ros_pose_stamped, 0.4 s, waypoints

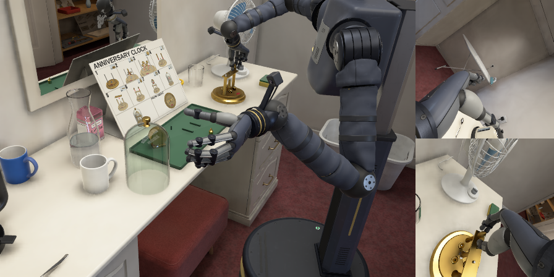R 375 -510 137, 0 -1 -100, -48 -88 1, 23, tips 15 28 124, 24 66 125, 7 66 126, -10 41 59, -22 41 53. L 448 562 390, 97 20 12, 19 -98 10, 96, tips 15 12 123, 21 -106 124, 4 -106 125, -13 -107 122, -28 -104 102. Camera 373 1229 762, 5 -86 -51, -99 -9 5
right_pose: {position: {x: 0.3747, y: -0.5097, z: 0.1371}, orientation: {x: 0.969, y: -0.249, z: -0.001, w: 0.003}}
right_gripper: {position: 0.0227}
right_thumb: {thumb_x: 0.0154, thumb_y: 0.0282, thumb_z: 0.1242}
right_index: {index_x: 0.0240, index_y: 0.0655, index_z: 0.1255}
right_middle: {middle_x: 0.0068, middle_y: 0.0664, middle_z: 0.1258}
right_ring: {ring_x: -0.0097, ring_y: 0.0407, ring_z: 0.0591}
right_little: {little_x: -0.0220, little_y: 0.0408, little_z: 0.0527}
left_pose: {position: {x: 0.4475, y: 0.5616, z: 0.3897}, orientation: {x: -0.656, y: -0.103, z: -0.747, w: 0.039}}
left_gripper: {position: 0.0960}
left_thumb: {thumb_x: 0.0150, thumb_y: 0.0120, thumb_z: 0.1231}
left_index: {index_x: 0.0211, index_y: -0.1057, index_z: 0.1242}
left_middle: {middle_x: 0.0040, middle_y: -0.1062, middle_z: 0.1253}
left_ring: {ring_x: -0.0126, ring_y: -0.1069, ring_z: 0.1215}
left_little: {little_x: -0.0282, little_y: -0.1044, little_z: 0.1022}

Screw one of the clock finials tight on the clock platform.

right_pose: {position: {x: 0.3750, y: -0.5111, z: 0.1371}, orientation: {x: 0.986, y: -0.167, z: 0.000, w: 0.003}}
right_gripper: {position: 0.0233}
right_thumb: {thumb_x: 0.0156, thumb_y: 0.0286, thumb_z: 0.1242}
right_index: {index_x: 0.0240, index_y: 0.0660, index_z: 0.1255}
right_middle: {middle_x: 0.0068, middle_y: 0.0671, middle_z: 0.1258}
right_ring: {ring_x: -0.0097, ring_y: 0.0401, ring_z: 0.0651}
right_little: {little_x: -0.0216, little_y: 0.0399, little_z: 0.0576}
left_pose: {position: {x: 0.4474, y: 0.5617, z: 0.3897}, orientation: {x: -0.656, y: -0.103, z: -0.747, w: 0.039}}
